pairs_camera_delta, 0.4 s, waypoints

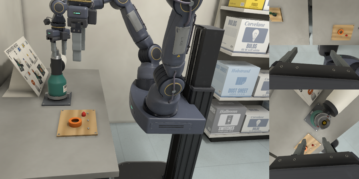R -380 -182 1126, -10 91 39, 49 -30 82, 53. L -156 -109 630, -10 92 39, -12 -40 91, 110. Base. Camera 595, 10 -92 -39

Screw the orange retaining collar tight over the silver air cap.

R: position x=+29 y=+68 z=-30 rotation rx=+2.1 ry=-20.3 rz=-8.4 grip=+3 | L: position x=+0 y=+0 z=+0 rotation rx=+0.0 ry=+0.0 rz=+0.1 | base forward=+0 left=+0 turn_left=+0.0
